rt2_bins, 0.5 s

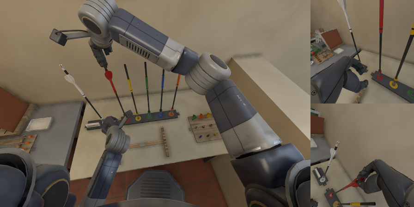R 509 229 500, 6 5 -100, 80 59 8, 0, tips 15 39 123, 24 53 126, 6 53 125, -10 43 56, -22 42 51. L 386 214 217, 45 -10 -89, -42 -90 -11, 22, tips 16 -28 125, 24 -66 125, 7 -65 126, -10 -40 66, -21 -39 60. Base. Camera 105 3 790, 59 2 -81, 4 -100 0

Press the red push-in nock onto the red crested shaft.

0 128 129 139 128 128 128 255 128 125 130 128 129 129 128 130 130 128 128 128 128 128 128 128 128 128 128 128 128 194 128 128 128 128 128 128 128 128 128 128 128 128 128 128 128 128 128 128
